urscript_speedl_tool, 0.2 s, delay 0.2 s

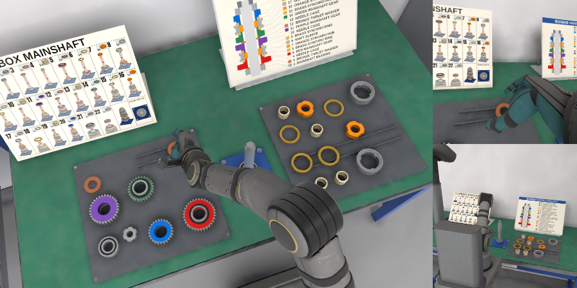R -171 905 407, -63 76 13, 20 0 98, 43, tips 12 1 104, 12 77 105, 5 37 62. Base. Camera 983, -5 91 42, 100 5 0

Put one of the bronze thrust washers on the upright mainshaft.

speedl(in_tool([0.000, -0.001, 0.000, 0.00, 0.00, 0.00]), a=5)
rq_move(118)
set_thumb([0.000, 0.000, 0.000])
set_index([0.000, 0.000, 0.000])
set_middle([0.000, 0.000, 0.000])
set_base([0.000, 0.000, 0.00])
